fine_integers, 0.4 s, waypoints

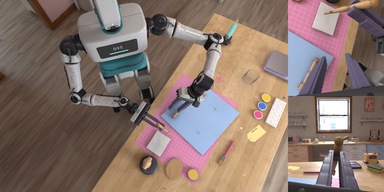R 546 121 223, 76 64 11, 64 -75 -16, 12. L 463 222 211, 7 -48 -88, -34 -84 43, 44. Base. Camera 755 21 1208, -38 5 -92, 24 97 -5
54604,12126,22330,-16970,-4617,-17937,1233,46271,22198,21054,26187,-4423,2049,4435,0,0,0

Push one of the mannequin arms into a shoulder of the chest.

60551,9378,22189,-21959,-2376,-18232,41,44568,24026,14521,27223,-5993,5086,4435,-8,0,1
